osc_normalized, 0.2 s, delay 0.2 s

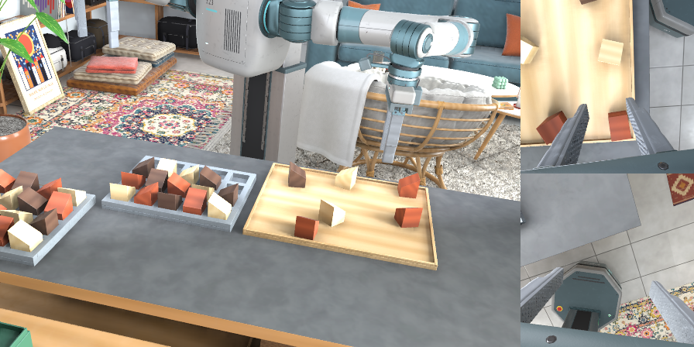R 513 -93 257, 0 0 -100, 0 -100 0, 128. L 279 670 120, 1 -1 -100, -85 -53 0, 56. Base. Camera 1329 1114 620, -70 -54 -47, -64 77 7

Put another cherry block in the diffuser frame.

[0.000, 0.000, 0.000, 0.000, 0.000, 0.000, -1.00, -0.042, 0.039, -0.054, 0.002, -0.001, 0.012, 0.13, 0.000, 0.000, 0.000]
